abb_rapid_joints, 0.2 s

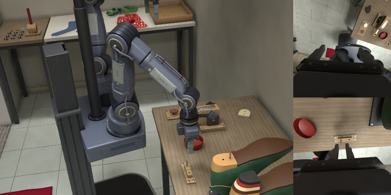R joints 6 -1 -44 119 -18 48 -27, 232 -464 118, 0 0 -100, -22 -98 0, 22. L joints -32 6 2 69 -18 115 28, 339 164 465, 0 0 -100, 0 -100 0, 110. Torso joints 482. Base. Camera -251 -1455 990, 27 82 -50, 94 -35 -7
T_ROB_R: MoveAbsJ [6.4,-1.2,-43.6,119.0,-18.5,47.6,-26.7], vmax, fine, tool0;
T_ROB_R: g_MoveTo 21.6;
T_ROB_L: MoveAbsJ [-32.3,6.1,2.4,69.4,-18.4,115.2,28.4], vmax, fine, tool0;
T_ROB_L: g_MoveTo 110.0;
Set_torso [482.4];
Set_base [0.0,0.0,0.0];

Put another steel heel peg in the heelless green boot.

T_ROB_R: MoveAbsJ [7.4,1.5,-44.2,122.6,-17.0,41.7,-27.5], vmax, fine, tool0;
Set_base [0.1,0.0,0.0];
